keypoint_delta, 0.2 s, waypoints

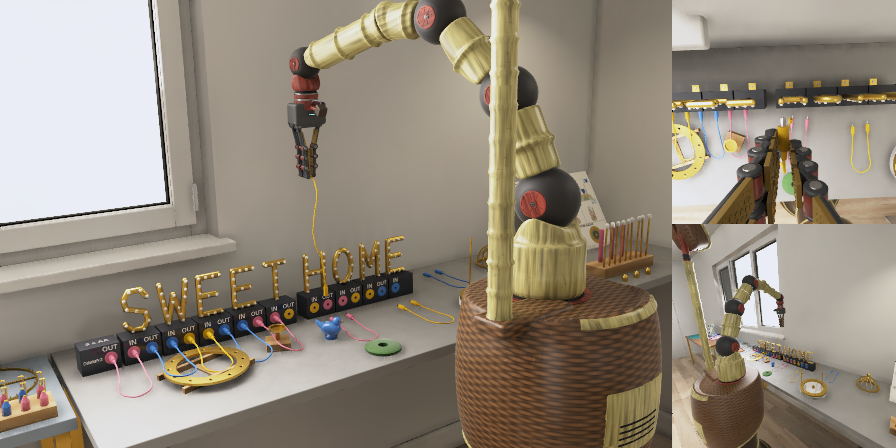R -82 250 1734, -1 100 5, 84 -1 54, 10. Base. Camera 671, -1 22 97, 100 3 0

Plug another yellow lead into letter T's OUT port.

R496567496507499506489499495 B500500500
